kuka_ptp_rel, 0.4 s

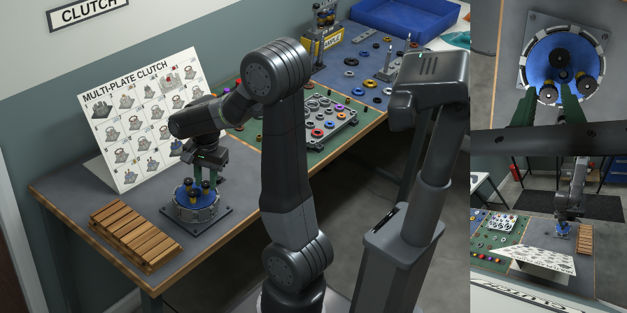R joints 1 20 105 0 54 -111, 423 -73 960, 0 0 -100, 94 34 0, 31. Torso joints 434. Base. Camera -395 713 1945, 53 -58 -62, -73 -69 2

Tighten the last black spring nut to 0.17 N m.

PTP_REL {A1 -0.18, A2 -0.20, A3 0.21, A4 -0.16, A5 -0.36, A6 -49.21}
GRIP(0.0)
